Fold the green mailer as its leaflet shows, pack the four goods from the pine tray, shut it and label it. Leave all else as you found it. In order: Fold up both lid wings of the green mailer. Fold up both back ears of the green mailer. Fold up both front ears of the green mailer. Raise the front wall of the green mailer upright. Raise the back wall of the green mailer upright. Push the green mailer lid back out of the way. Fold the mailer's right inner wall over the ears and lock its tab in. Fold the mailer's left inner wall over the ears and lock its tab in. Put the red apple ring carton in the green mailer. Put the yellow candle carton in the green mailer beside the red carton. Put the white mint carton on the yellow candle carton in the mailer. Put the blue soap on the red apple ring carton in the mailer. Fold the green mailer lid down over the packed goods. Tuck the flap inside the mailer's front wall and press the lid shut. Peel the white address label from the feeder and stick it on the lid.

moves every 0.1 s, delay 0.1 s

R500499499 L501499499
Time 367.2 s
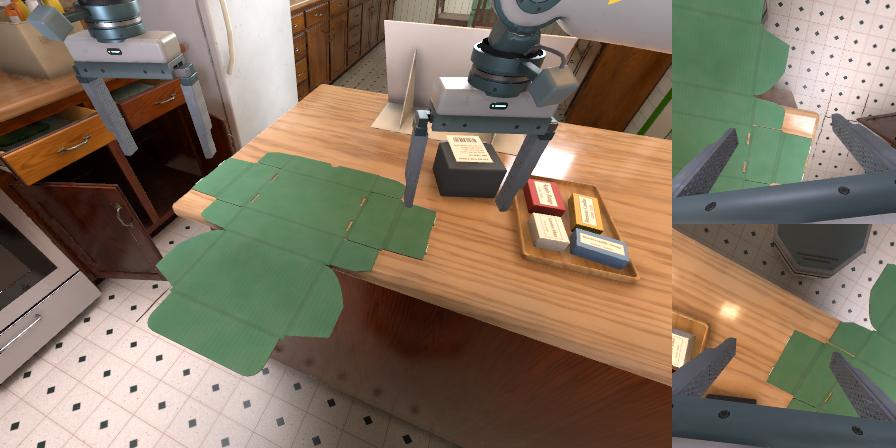C545 R550575340500600500400500506128e628519311 L434569366500600500400500506128e373514308

L512508498500503500500
L530523497500508500500
L545536496500511500500
L553541496500513500500e527510529
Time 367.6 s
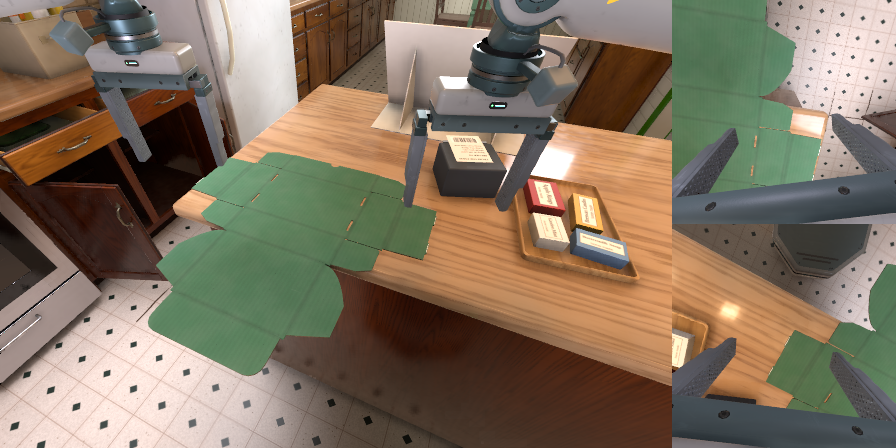C545 R549575340500600500400500506128e628519311 L443576365500600500401500514128e377516313

L554541496500513500500e529510529
L553541495500513500500e533511530
L553541495501513499500e535514530
L552541495501513499500
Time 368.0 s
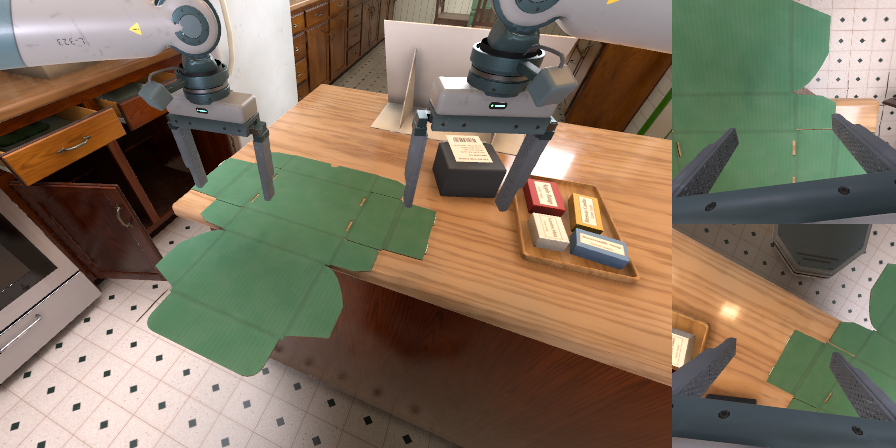C545 R549575340500600500400500506128e628519311 L462592364499600500405499530128e388520323

L541532496500510499500
L523517497
L507505499500502499500
R500499498
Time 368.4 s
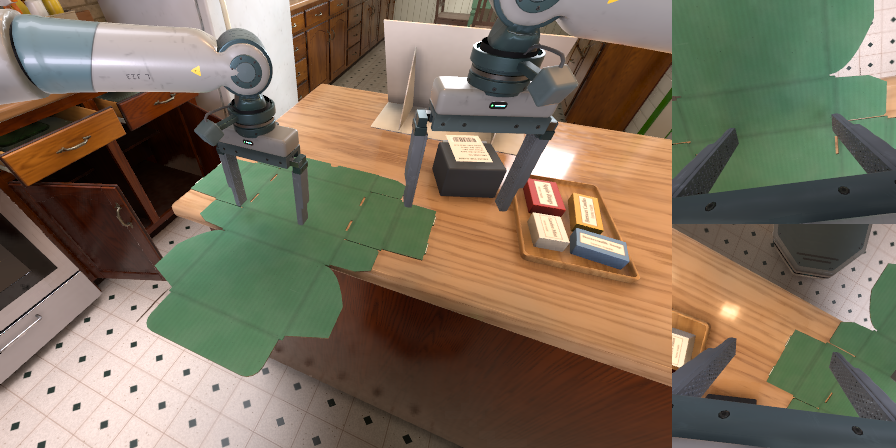C545 R549575340500600500400500506128e628519311 L473600363500600499408500539128e395524329

hold
hold
hold
L500498499
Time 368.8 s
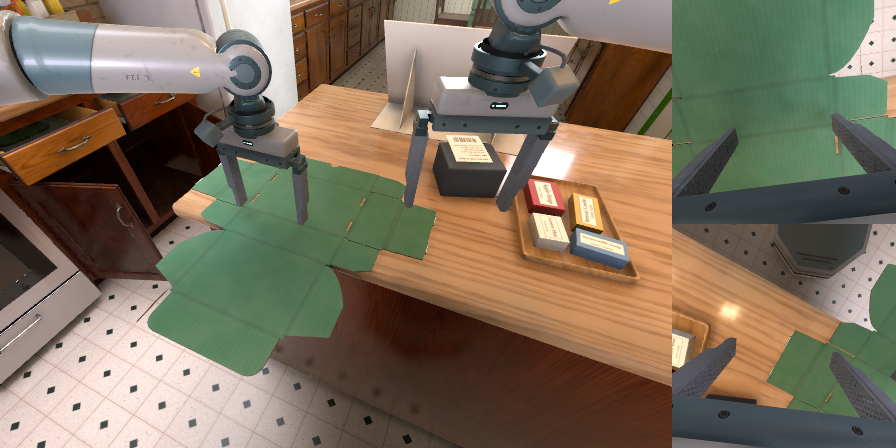C545 R550575340500600500400500506128e628519311 L473600363500600500408500539128e395524329

L500498498
hold
hold
hold
L500509499
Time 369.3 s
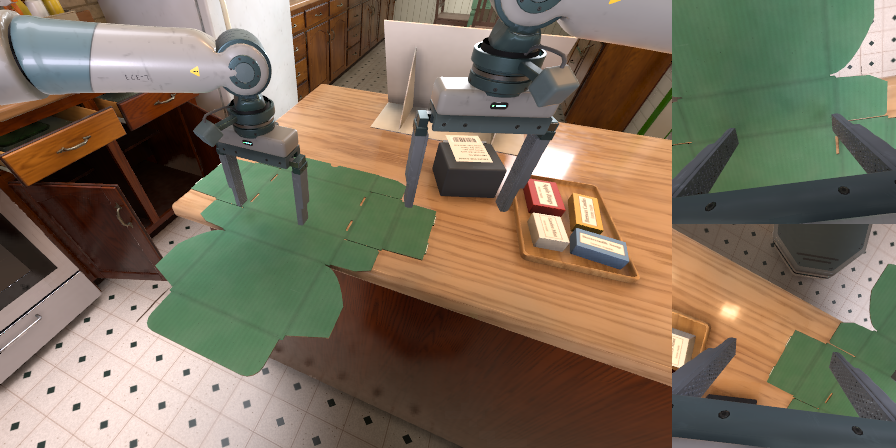C545 R550575340500600500400500506128e628519311 L473600363500600500408500539128e395524329

L500519500
L499523500
L499518500
L500510499501500500500
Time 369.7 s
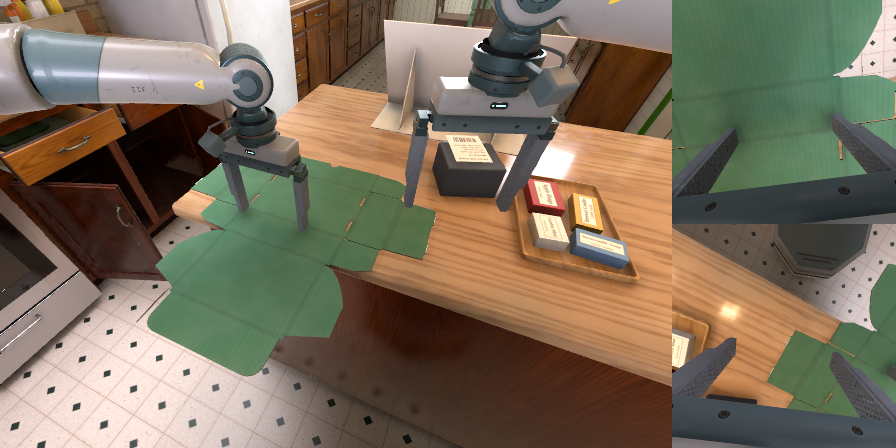C545 R550575340500600500400500506128e628519311 L473606363500600499408500539128e395527330

L500506501
L501506512
L502506526e514504508
L503506537
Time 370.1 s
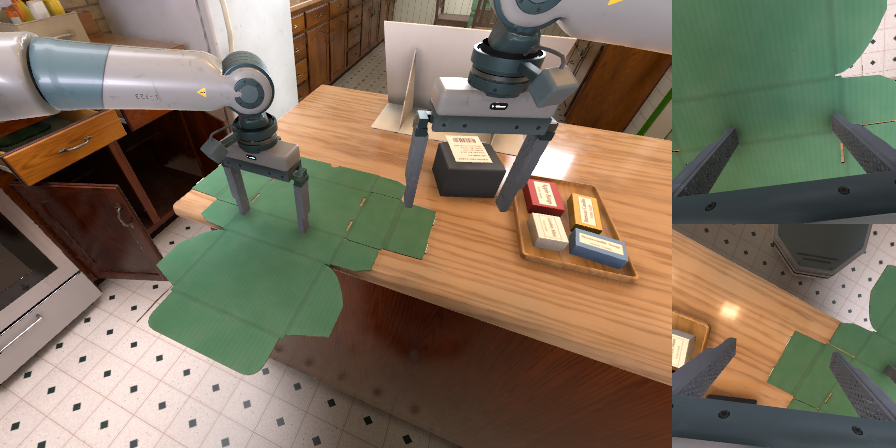C545 R550575340500600500400500506128e628519312 L473607366500600500408500539128e397528332

L503506541
L503506540
L503506540
L503506540
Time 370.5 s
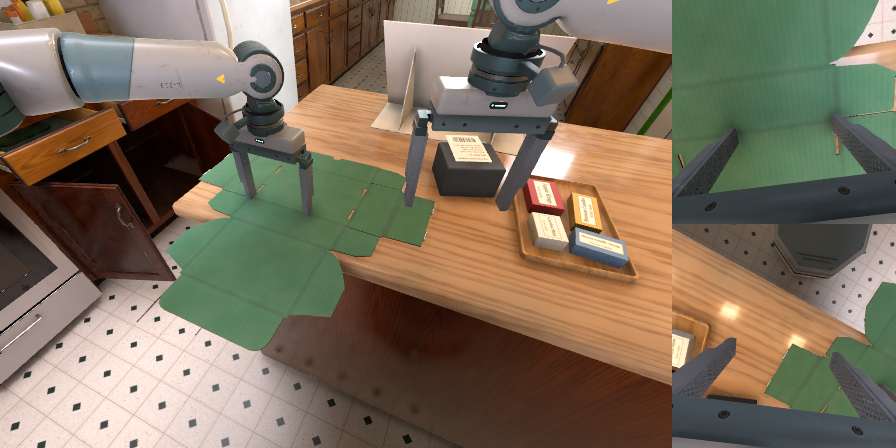C545 R550575340500600500400500506128e628519312 L474606380500600500408500539128e403529336

L503506540
L502506540
L503506541e528507511
L502506540
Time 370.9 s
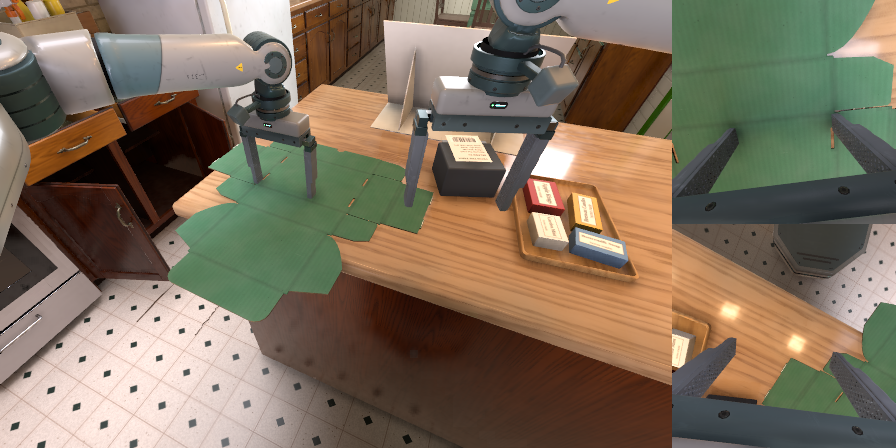C545 R550575340500600500400500506128e628519312 L475606394500600500408500539128e413532339

L502506537
L501506526
L500503512
L500487504
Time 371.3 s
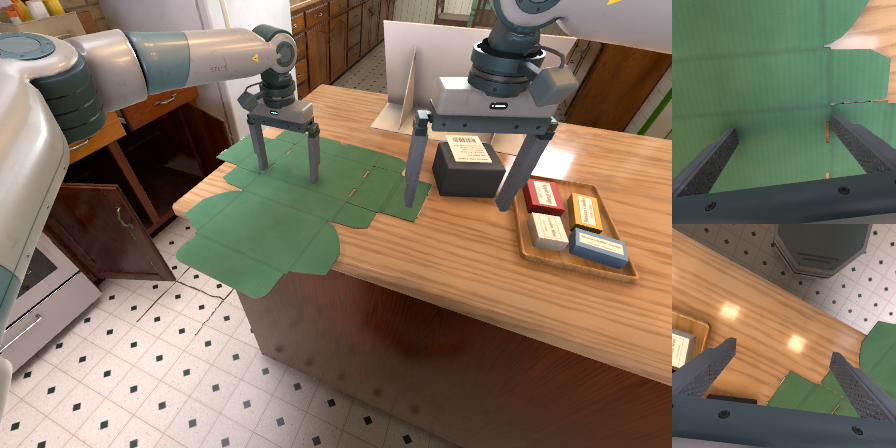C545 R549575340500600500400500506128e628519311 L476606406500600500408500539128e420533342

L500469501
L500452500
L500446497
L500447497
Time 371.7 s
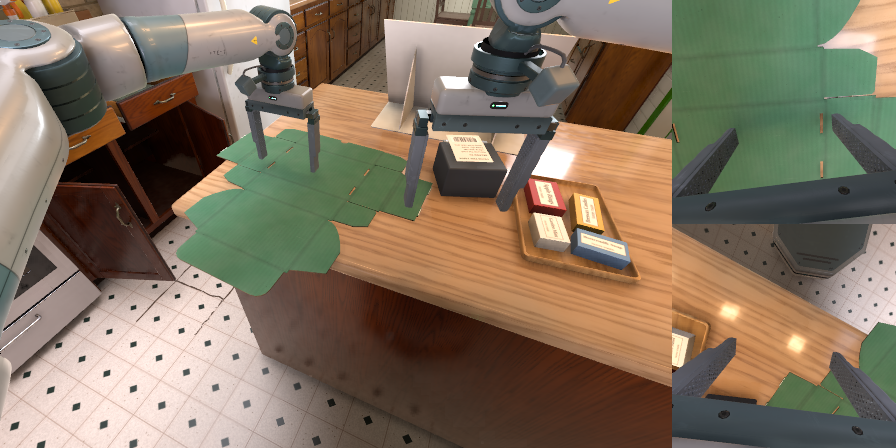C545 R549575339500600500400500506128e628519310 L476595406500600500408500539128e421526339

L500452498
L500467499
hold
hold
